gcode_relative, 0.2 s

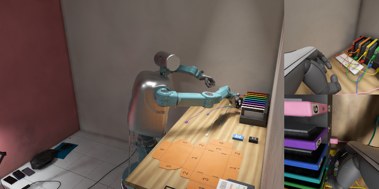R 778 63 83, 93 35 -12, -15 6 -99, 2, tips 16 35 106, 18 58 109, 7 45 63. L 593 251 159, 38 -49 -79, -79 -61 0, 10, tips 18 -29 106, 17 -65 108, 7 -44 74. Base. Camera -28 -1631 804, 1 94 -34, 100 -2 -5

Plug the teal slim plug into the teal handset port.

T1 G91 G1 X-4.5 Y4.4 Z1.2 A-2.6 B-4.8 C0.4 S0.0
T1 M100 (thumb) -0.1 -6.1 5.1
T1 M100 (index) -0.8 4.5 5.5
T2 G91 G1 X0.0 Y0.0 Z0.0 A0.0 B0.0 C0.0 S10.2
